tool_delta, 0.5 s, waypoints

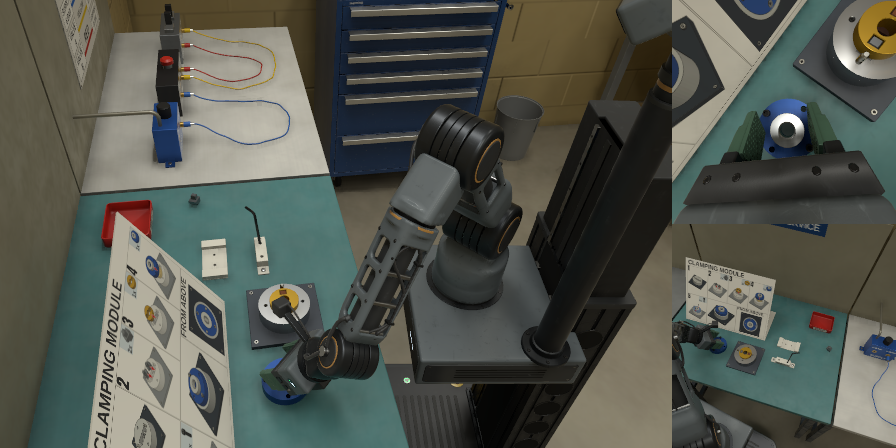R -55 852 552, -55 75 37, 55 -1 84, 54. Base. Camera 903, 3 68 73, 100 -4 0

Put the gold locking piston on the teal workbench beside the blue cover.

R574585516502500497525 B500500500
